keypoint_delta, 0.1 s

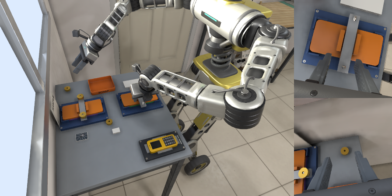R -297 525 685, -66 71 -26, -37 0 93, 45. L 7 577 558, -14 91 40, 94 0 34, 45. Base. Camera 650, 4 72 69, 100 -6 0

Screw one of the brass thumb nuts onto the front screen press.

R500500500 L462478489506507481510511471 B500500500
